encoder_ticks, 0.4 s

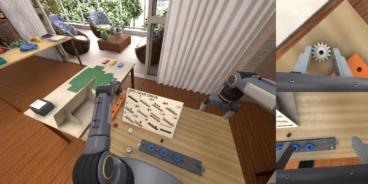R joints -5 22 1 87 -21 74 12, 481 -239 1122, 0 0 -100, 0 -100 0, 110. L joints 20 74 -17 40 -15 38 30, 673 499 808, 27 26 -93, 69 -72 0, 38. Torso joints 581. Base. Camera 50 29 1597, 66 25 -71, 35 -94 0
1995,2293,2056,3040,1809,2893,2180,110,2278,2889,1859,2506,1872,2480,2387,38,581,0,0,2048

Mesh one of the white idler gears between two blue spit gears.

1995,2293,2056,3039,1809,2893,2180,110,2278,2888,1859,2509,1872,2479,2387,0,581,0,0,2048
